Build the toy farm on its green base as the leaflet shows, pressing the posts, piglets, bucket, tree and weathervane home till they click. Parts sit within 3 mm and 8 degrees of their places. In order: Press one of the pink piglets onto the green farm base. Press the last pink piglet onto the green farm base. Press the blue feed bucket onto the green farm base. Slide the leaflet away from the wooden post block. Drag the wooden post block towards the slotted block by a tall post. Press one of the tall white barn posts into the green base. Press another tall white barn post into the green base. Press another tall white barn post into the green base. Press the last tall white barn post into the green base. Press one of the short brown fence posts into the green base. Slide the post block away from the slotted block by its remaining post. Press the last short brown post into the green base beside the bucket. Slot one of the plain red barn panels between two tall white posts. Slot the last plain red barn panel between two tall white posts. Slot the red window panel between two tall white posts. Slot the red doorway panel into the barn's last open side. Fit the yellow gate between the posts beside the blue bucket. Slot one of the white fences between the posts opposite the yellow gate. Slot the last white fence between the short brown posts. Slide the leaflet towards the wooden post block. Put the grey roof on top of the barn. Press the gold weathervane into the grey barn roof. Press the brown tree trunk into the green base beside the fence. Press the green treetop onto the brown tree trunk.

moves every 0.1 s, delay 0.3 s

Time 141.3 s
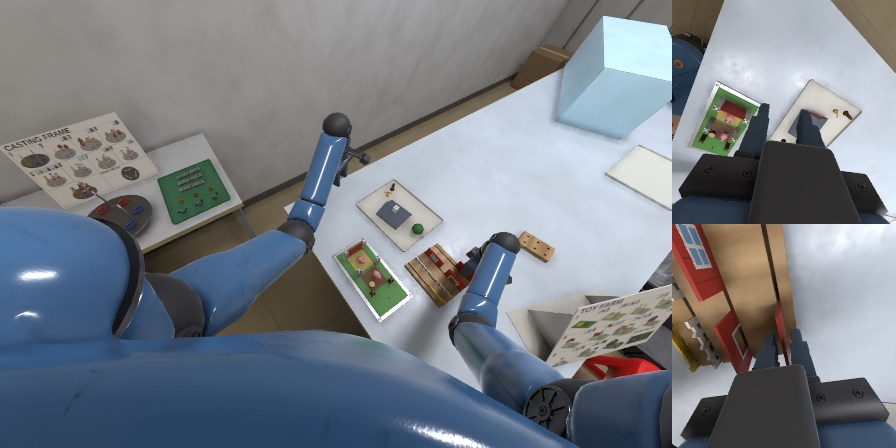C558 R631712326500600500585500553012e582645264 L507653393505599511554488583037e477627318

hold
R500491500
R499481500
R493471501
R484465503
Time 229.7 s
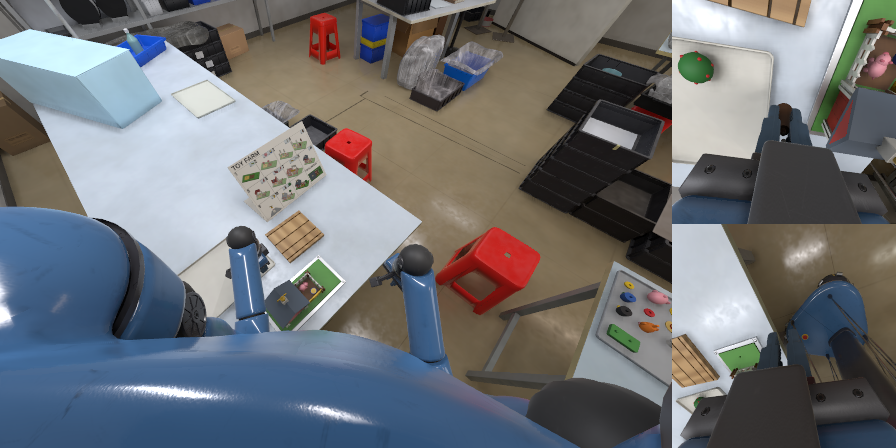C558 R549682309499599512554510416012e559654228 L438702328499600500571501429014e455653250

L555520502
L552528502
L549532502
L545532502500501499500
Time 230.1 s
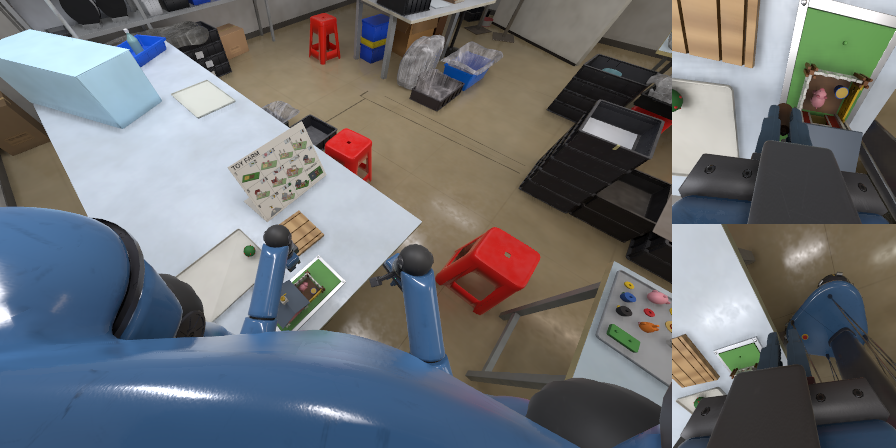C558 R549682309499599512554510416012e559654228 L464703328499600500570501429014e452653250

L534526501
L521517500
L510508500
hold
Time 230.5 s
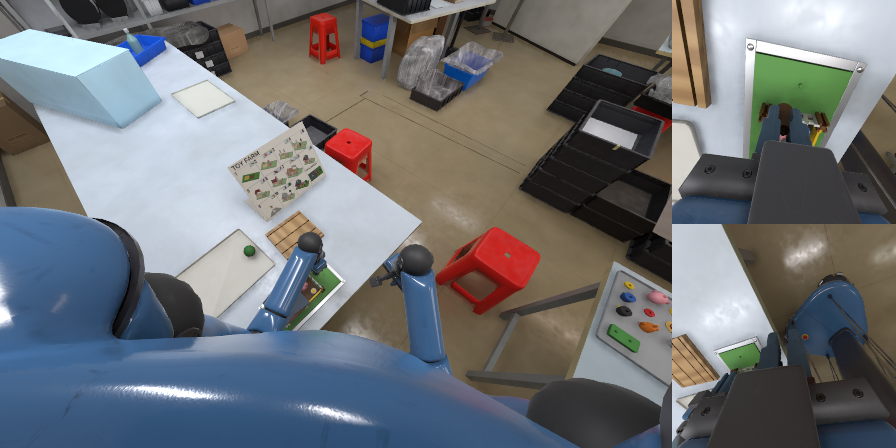C558 R549682309499599512554510416012e559654228 L485716329499600499570500428014e453654257

hold
hold
L501504501
L501507502
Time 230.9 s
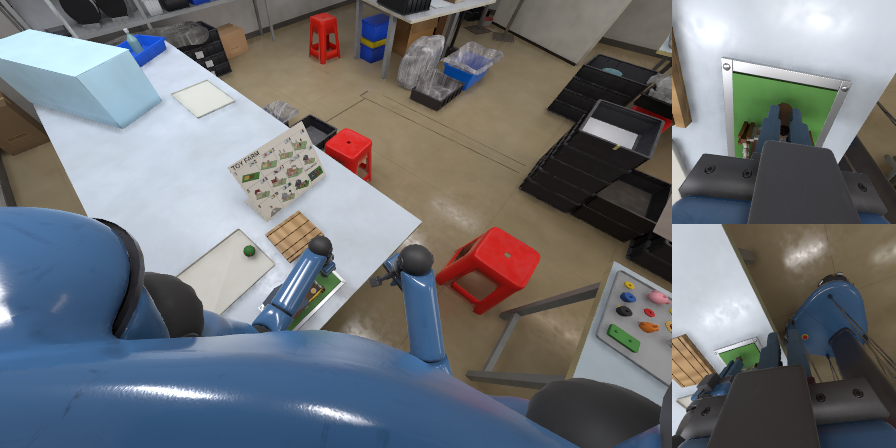C558 R549682309499599512554511416012e559654228 L491721329500600500570500428014e454654259

L500508501
L499508500
L500508500
L500508500
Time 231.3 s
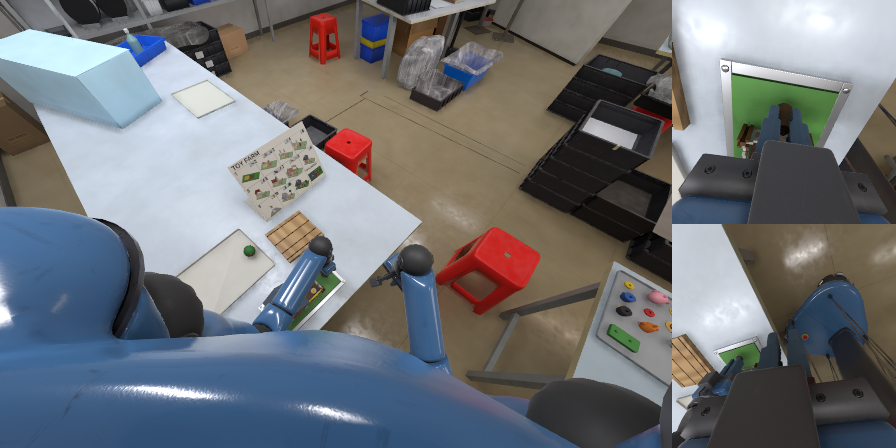C558 R549682309499599512554511416012e559654228 L491722329500600499569500428014e454654260

L500506500
hold
hold
L500504501499500500514
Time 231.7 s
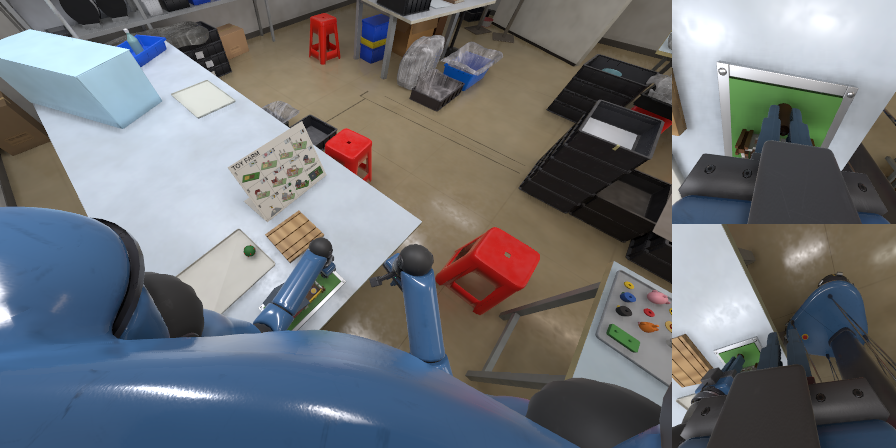C558 R549682309499599512554511416012e559654229 L491725330500600500569500428014e454654261

L500501502
hold
hold
hold
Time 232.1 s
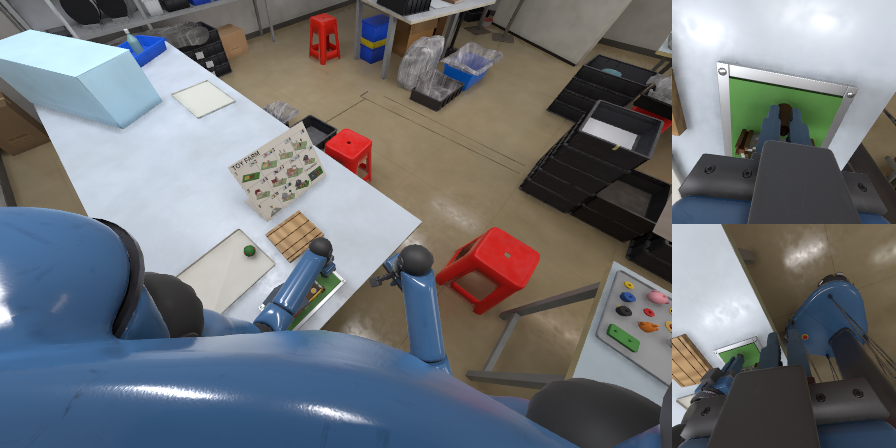C558 R549682309499599512554511416012e559654229 L491725330500600499570500428014e454654261

hold
hold
hold
hold
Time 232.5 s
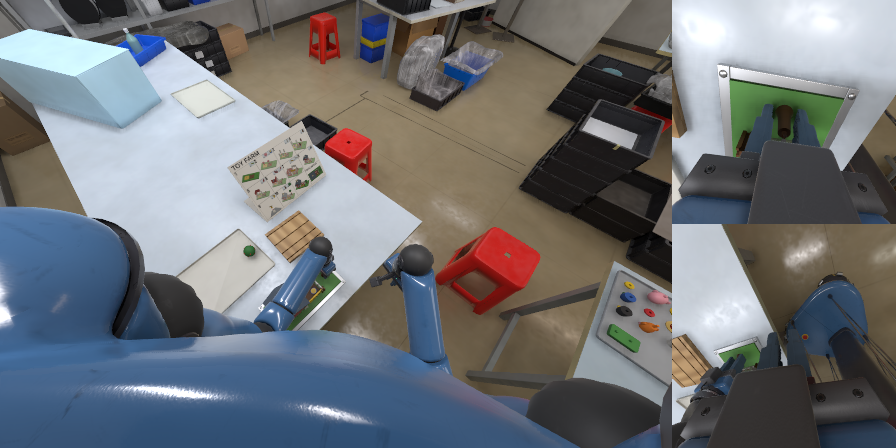C558 R549682309499599512554510416012e559654228 L491725330500600499570500428028e455654261

L500491500
L500481500
L500470500
L496462501500500500540
L482467505500498500500
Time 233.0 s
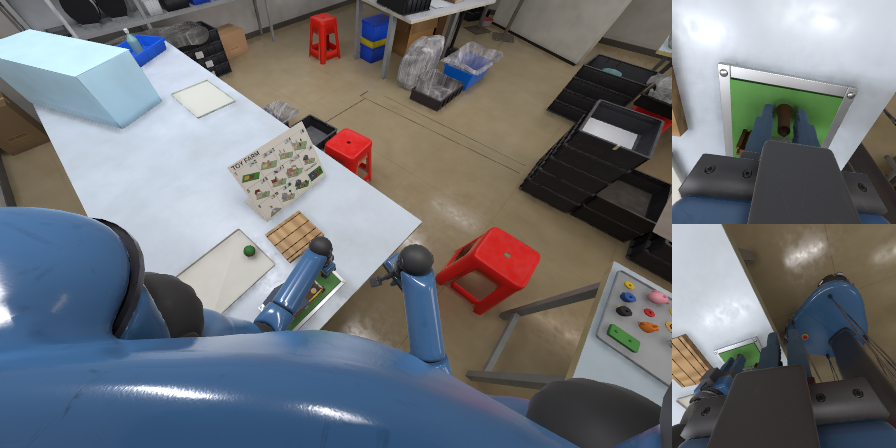C558 R549682309499599512554511416012e559654228 L491723330500600499570500428028e454654260

L466477510500496500500
L454488514500495500500
L448496515500495500500
L447500516500494501500
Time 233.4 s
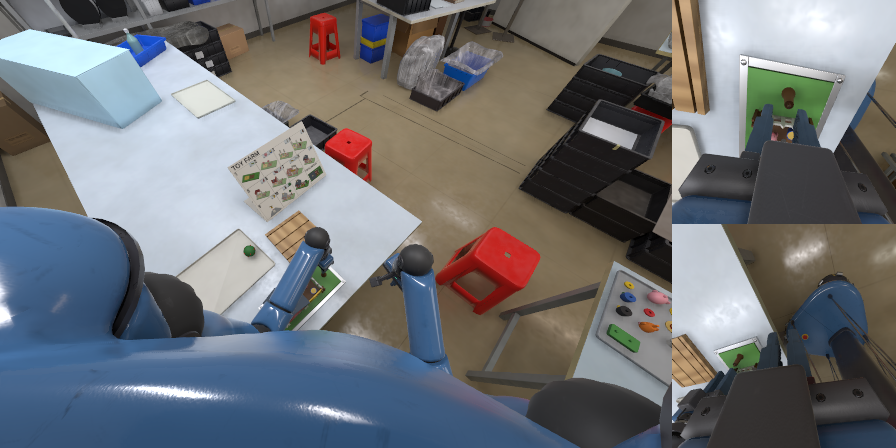C558 R549682309499599512554511416012e558654228 L488709331500600500570500429032e454654259

L447503516500494501500
L447505516500494501500
L447507516500494501500
L447509516500494501500
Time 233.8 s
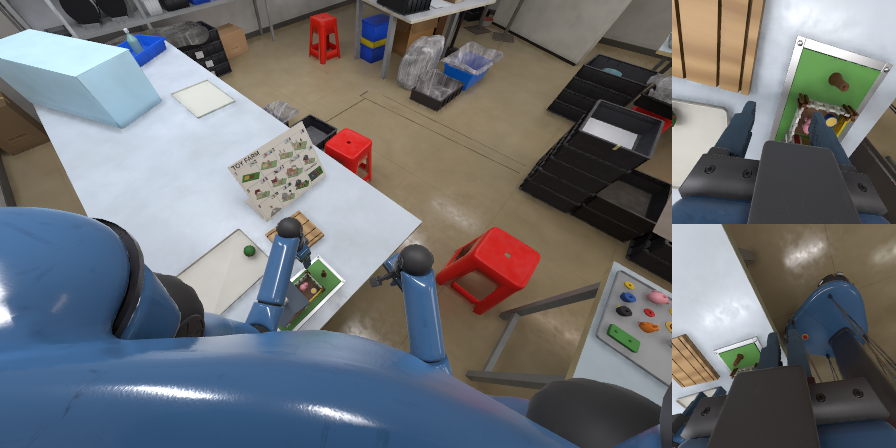C558 R549682309499599512554511416012e559654228 L466706338501600500576499435068e454654259

L446509516501495501500
L446510516501495501500
L448511516500494501500
L450512516500494501500
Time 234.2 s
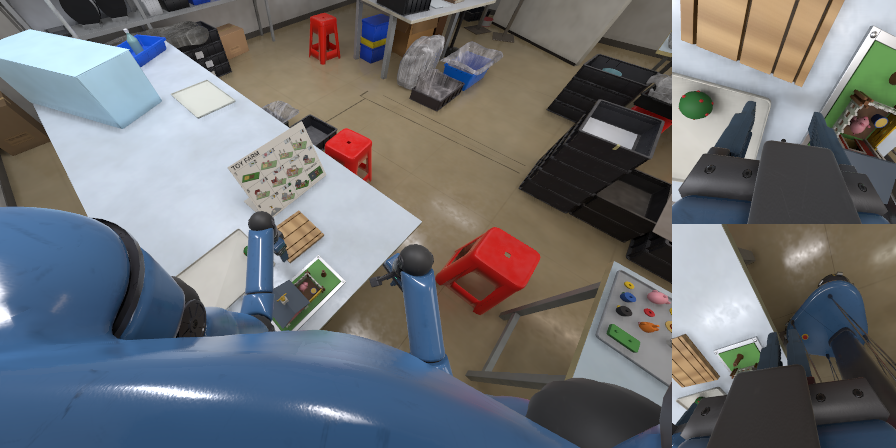C558 R549682309499599512554511416012e559654228 L443709345501600499582499442068e452653266

L453512514500495501500
L464509511500496501500
L477505507
L489502503
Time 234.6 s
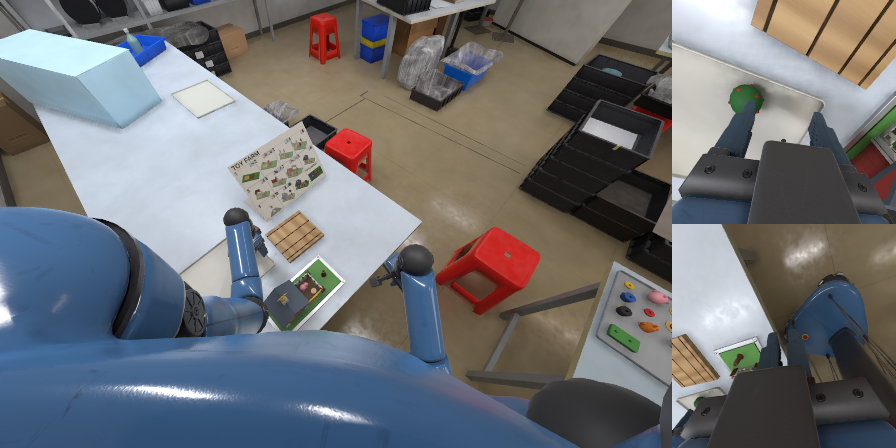C558 R549682309499599512554511416012e559654228 L420714353501600500586499449068e446651277

hold
hold
L500499500500499500500
L500500500
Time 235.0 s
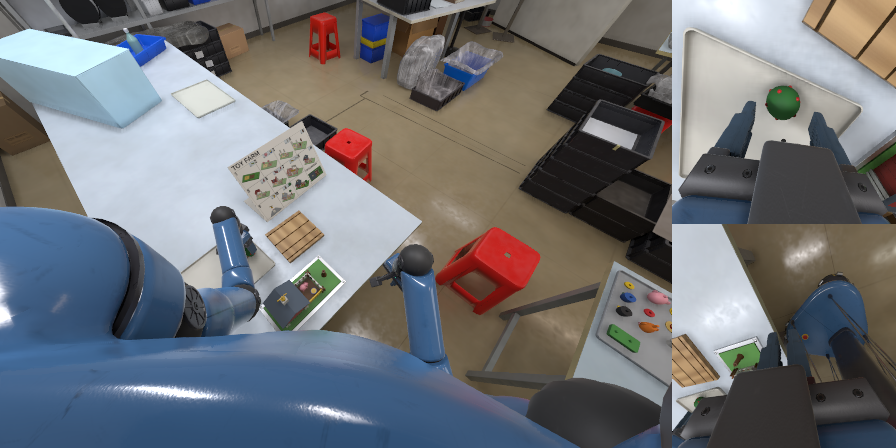C558 R549682309499599512554510416012e559654228 L409716356500600500588500452068e442649283

hold
L500501500
L500505501
L501511501
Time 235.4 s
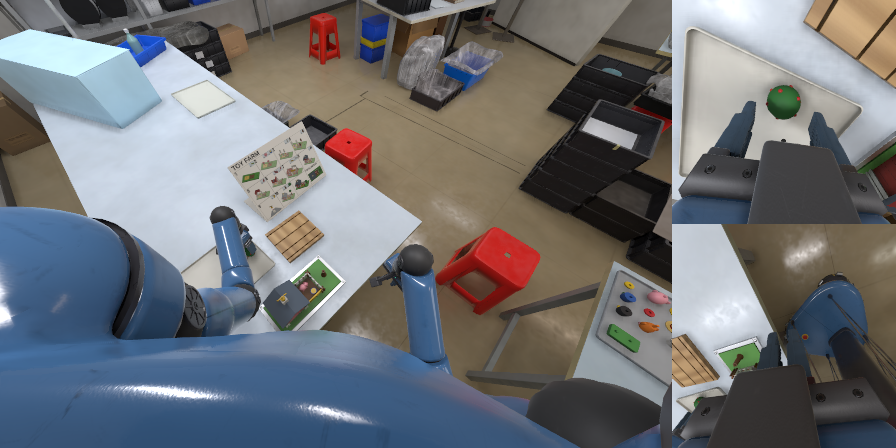C558 R549682309499599512554511416012e559654228 L409716356500600500588500453068e442649284

L501517501
L500520500
L500518500
L500513500
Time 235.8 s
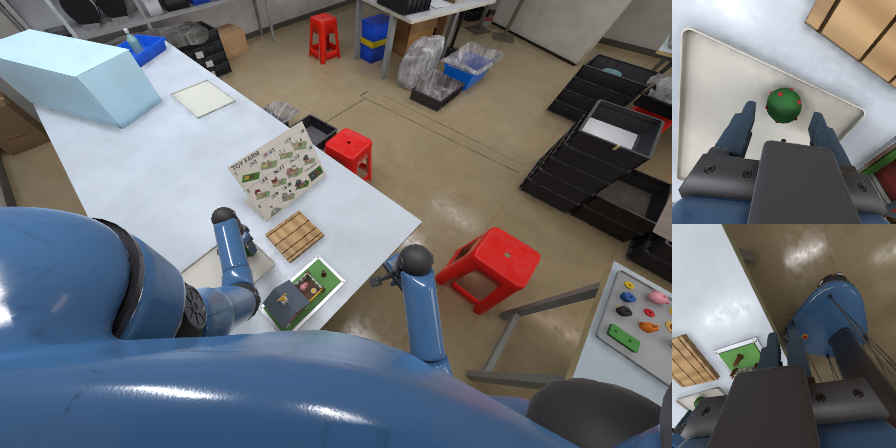C558 R549682309499599512554511416012e559654228 L409719356500600500588500453068e442649284

L500506500
hold
hold
L500500499500500500460
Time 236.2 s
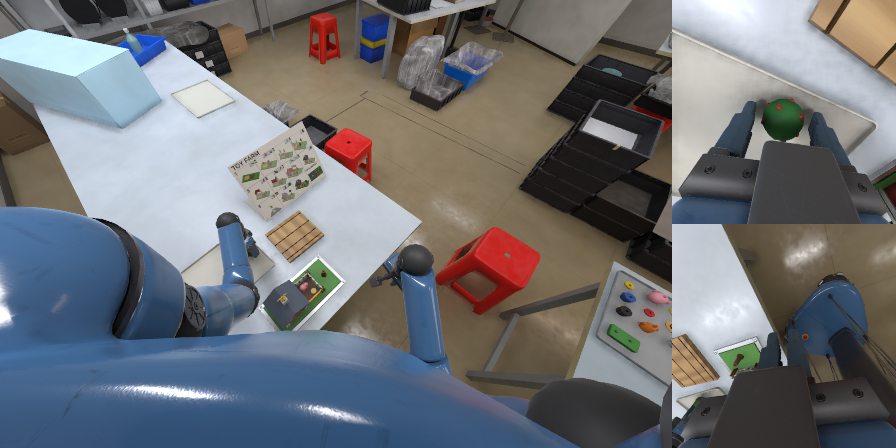C558 R549682309499599512554511416012e559654228 L409727356500600500588500453068e441649286

L500500500500500500460
L500500500500500500460
L500500500500500500460
L500500500500500500460
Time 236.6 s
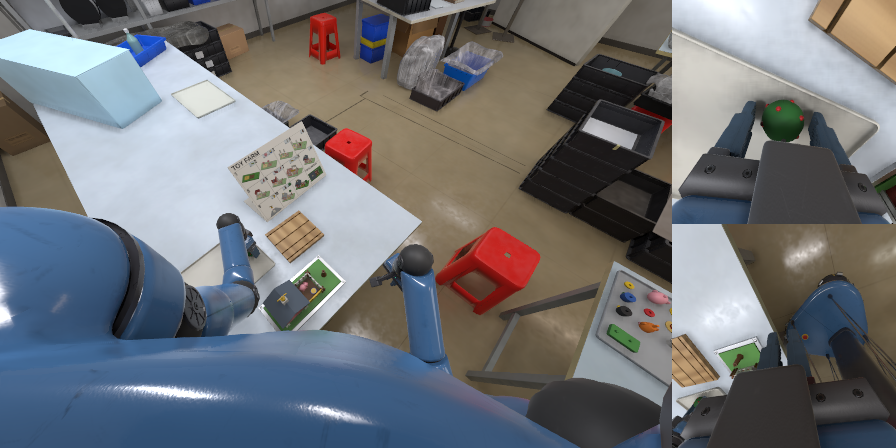C558 R549682309499599512554511416012e559654228 L409727356500600500588500453067e441649286

L500500500500500500490
L500500500500500500490
L500500500500500500490
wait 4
L500491500
L502482499
L512477496
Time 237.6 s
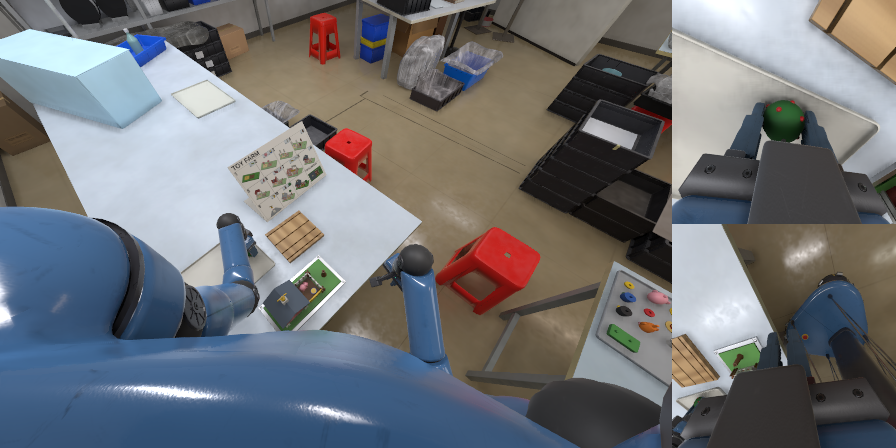C558 R549682309499599512554511416012e559654228 L409727356500600500588500453048e441649286

L525476492500501500500
L539480487
L549486484
L553490483500501500500
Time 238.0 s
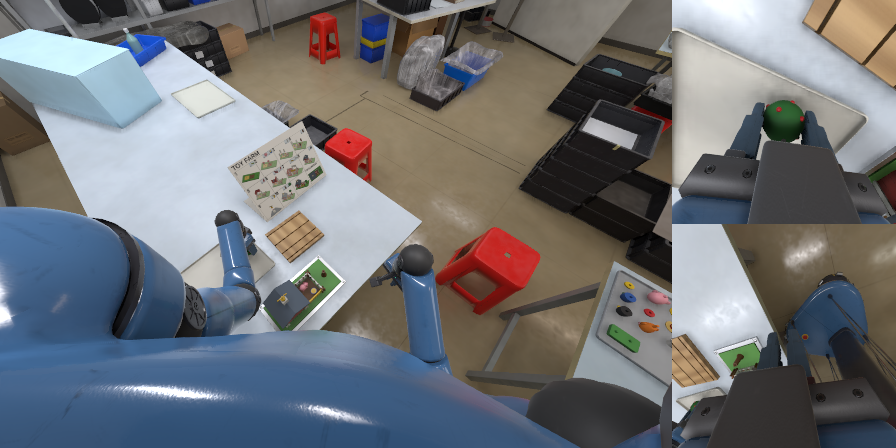C558 R549682308499599512554510416012e559654228 L411721355500600500588500453048e443650283

L555491483
L555492482499501499500
L554492482
L555494482500501499500
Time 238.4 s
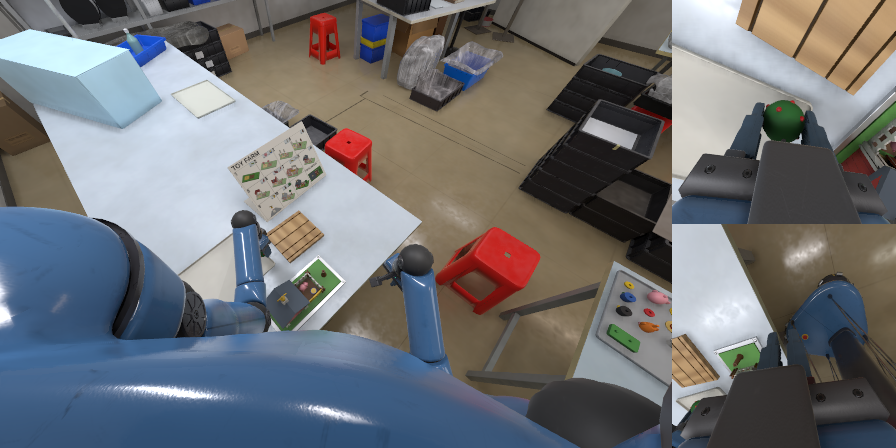C558 R549682309499599512554510416012e559654228 L431713349499600500588501452048e450653271

L556496482
L555497482500501499500
L555498483
L554502483499501499500
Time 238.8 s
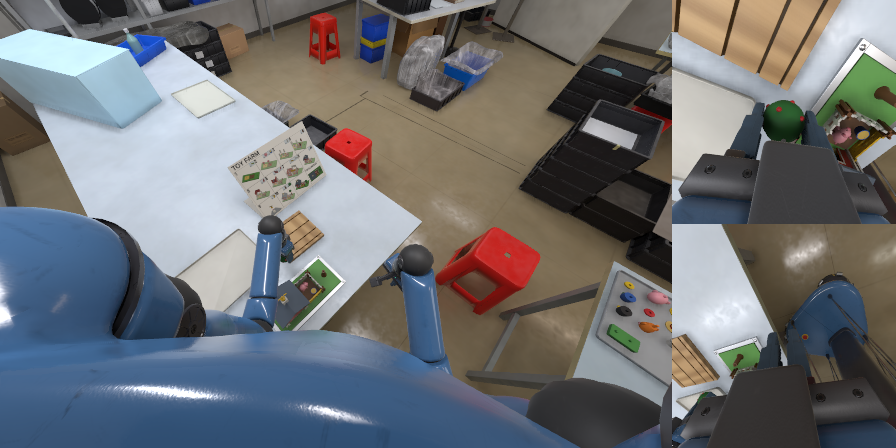C558 R549682309499599512554510416012e559654228 L455710341499600500587501451048e453654261

L550505484
L538505488500501499500
L524504493
L511502496
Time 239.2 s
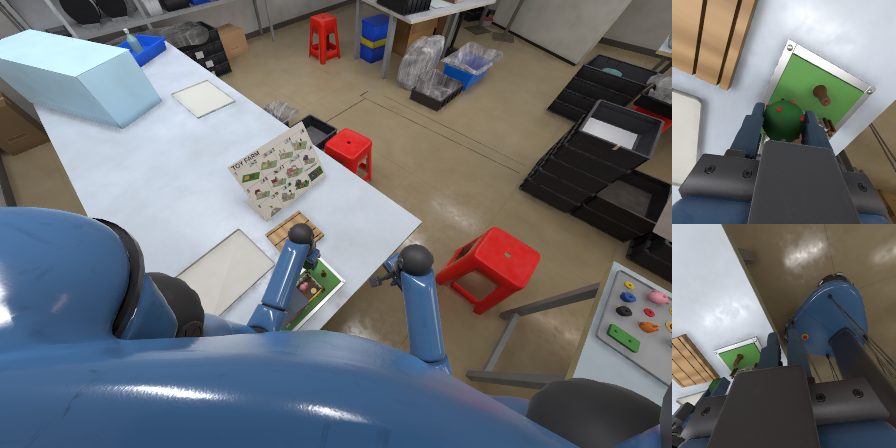C558 R549682309499599512554510416012e559654228 L479710333499600500586501450048e453654258

L503500499
hold
L500500500
L500501500
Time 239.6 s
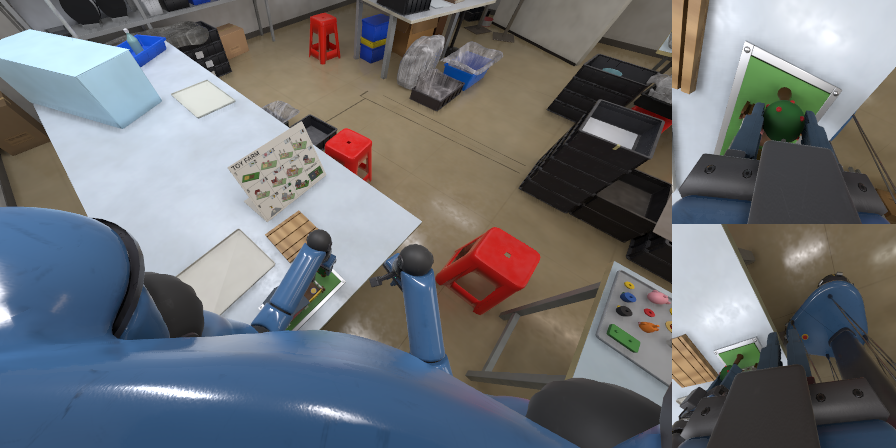C558 R549682309499599512554511416012e558654228 L491711329500600500586500449048e453654259

L501504500
L501507500
L500508500
L500509500
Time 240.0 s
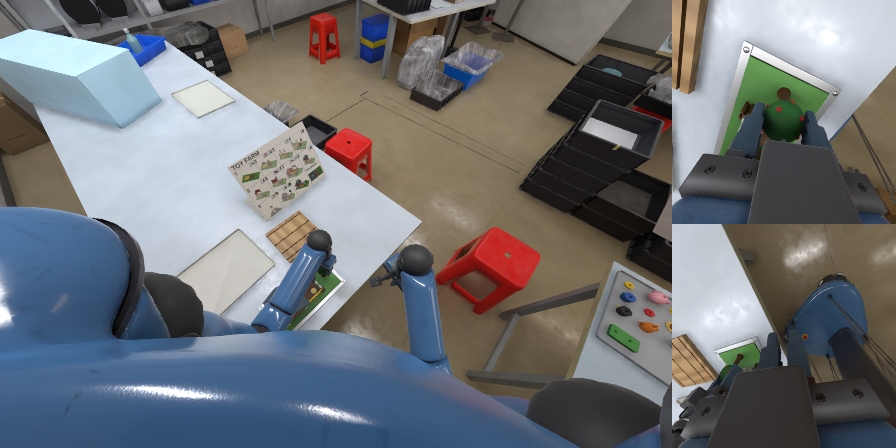C558 R549682309499599512554511416012e559654228 L491711329500600500586500449048e454654259

L500508500
L500508499
L500507499
hold
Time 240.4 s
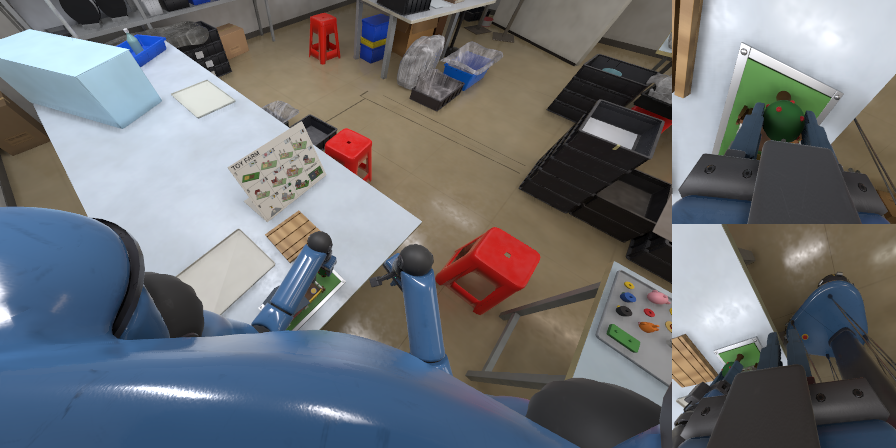C558 R549682309499599512554511416012e559654228 L491715330500600500586500449048e454654259

hold
L500504500499500500514
L500501501
hold
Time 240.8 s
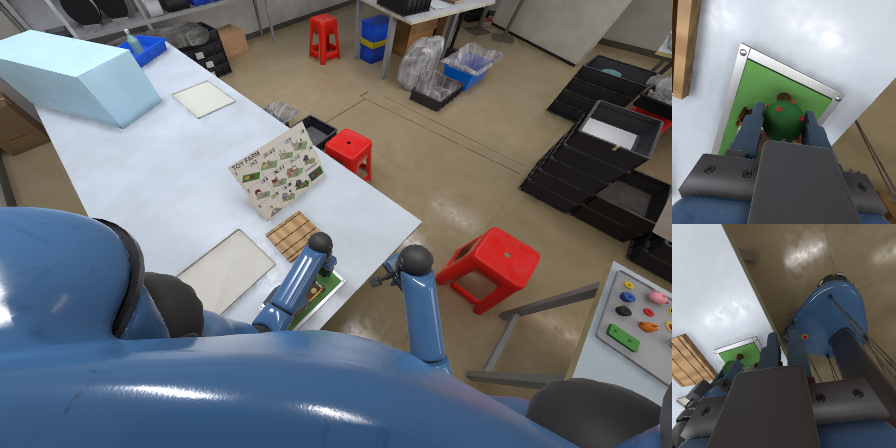C558 R549682309499599512554511416012e559654229 L491715330500600501586501449048e454654260

hold
hold
hold
L500499500
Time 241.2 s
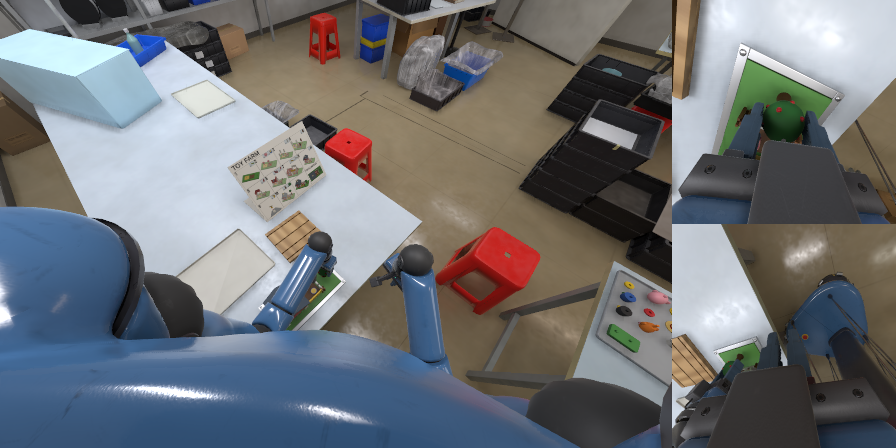C558 R549682309499599512554511416012e559654228 L491715330500600500586500449057e454654259

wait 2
L500492500
L500483500
L499472498
L497464494
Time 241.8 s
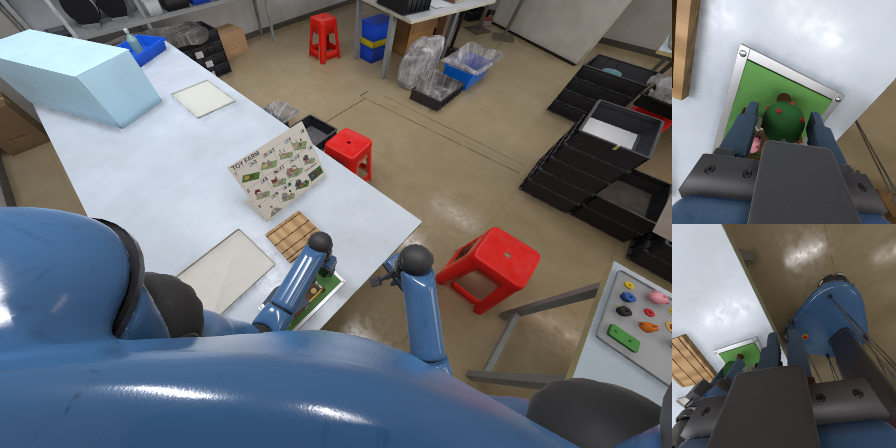C558 R549682309499599512554511416012e559654228 L491716330500600500586500449062e454654260

L491464484
L486469474
L488478475
L492487483
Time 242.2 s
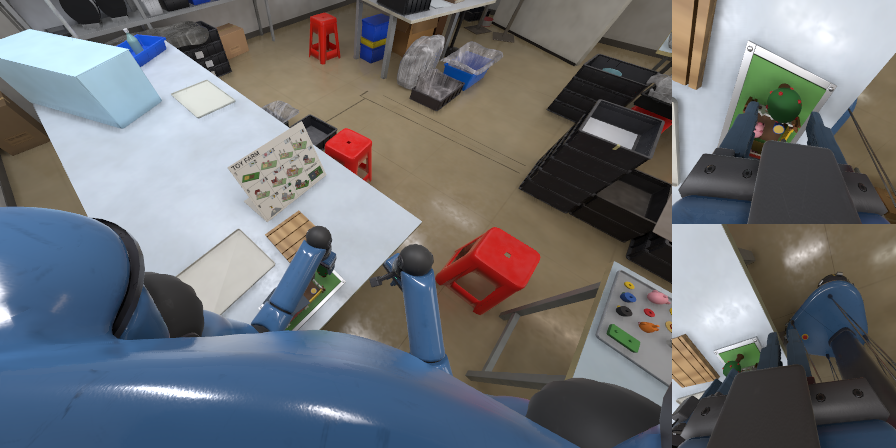C558 R549682309499599512554511416012e559654228 L491704329500600500586500449062e453654259

L496494492
hold
hold
hold
